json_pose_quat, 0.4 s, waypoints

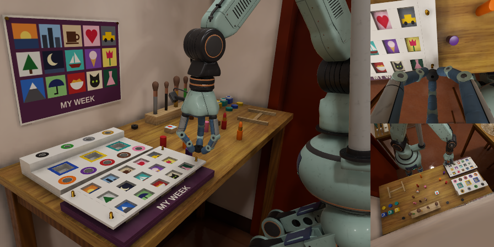R 231 380 81, 0 1 -100, -58 -81 0, 20, tips 0 -17 146, 16 10 146, -16 10 146. Base. Camera -97 951 370, 51 -79 -33, -83 -55 4
{"arm": {"position": [0.231, 0.380, 0.081], "rotation": [0.003, -0.952, 0.306, 0.003], "gripper": 0.020, "thumb": [0.000, -0.017, 0.146], "index": [0.016, 0.010, 0.146], "middle": [-0.016, 0.010, 0.146]}, "base": [0.000, 0.000, 0.000]}

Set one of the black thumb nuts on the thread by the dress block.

{"arm": {"position": [0.235, 0.381, 0.073], "rotation": [0.004, -0.950, 0.313, 0.003], "gripper": 0.006, "thumb": [0.000, -0.010, 0.143], "index": [0.008, 0.004, 0.142], "middle": [-0.008, 0.004, 0.142]}, "base": [0.000, -0.001, 0.000]}
